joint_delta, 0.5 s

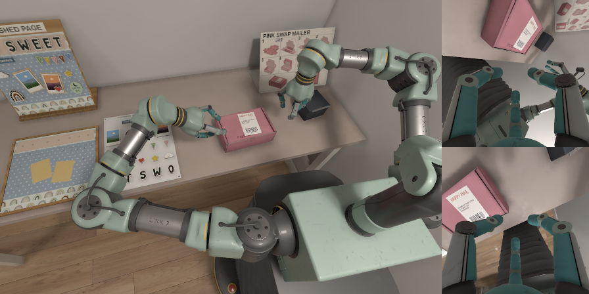R joints 115 20 -99 96 -103 110 0, 473 -62 195, 1 -5 -100, -78 -63 3, 50, tips 0 -33 147, 28 16 146, -29 17 147. L joints 82 75 -68 114 -72 76 -8, 420 234 201, 12 -78 -61, 90 -17 39, 50, tips 0 33 146, 29 -17 147, -29 -16 147. Torso joints 263. Base. Camera -29 343 822, 51 -15 -85, -18 -98 7

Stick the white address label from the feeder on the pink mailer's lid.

done
